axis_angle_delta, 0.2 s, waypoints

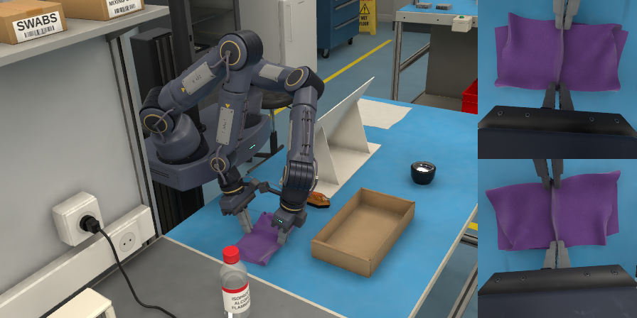R 342 -188 16, 29 2 -96, 11 -99 1, 2. L 457 -175 16, -24 -4 -97, -11 99 -1, 6. Base. Camera 1130 -1091 880, -59 66 -47, 78 63 -8

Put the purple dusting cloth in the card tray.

right position: 0.1 0.1 0.3; rotation: 0.74 -0.66 0.13 0.3; gripper: 0.1
left position: 0.0 0.1 0.2; rotation: 0.25 -0.90 -0.36 0.2; gripper: 0.7
base: 0.0 0.0 0.0
